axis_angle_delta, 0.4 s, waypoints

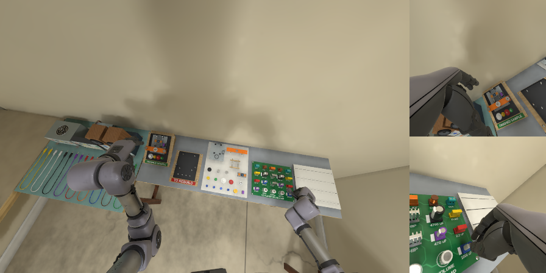R 213 -529 72, 0 0 -100, 42 -91 0, 2, tips 15 38 124, 21 56 125, 5 54 125, -11 40 66, -27 38 59. L 428 264 374, 7 6 -100, -99 15 -6, 96, tips 15 12 123, 26 -105 124, 5 -106 125, -16 -106 122, -40 -102 103. Base. Head -6 64. Camera 221 -6 930, 43 -4 -90, -10 -100 0

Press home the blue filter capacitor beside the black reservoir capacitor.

right position: 0.0 0.0 1.0; gripper: 0.3; thumb: 0.0 0.0 0.1; index: 0.0 0.0 0.0; middle: 0.0 0.1 0.1; ring: 0.0 0.0 0.0; little: 0.0 0.0 -0.1
left position: 0.0 0.0 0.0; thumb: 0.0 0.0 0.0; little: 0.0 0.0 0.0
base: 0.0 0.0 0.0
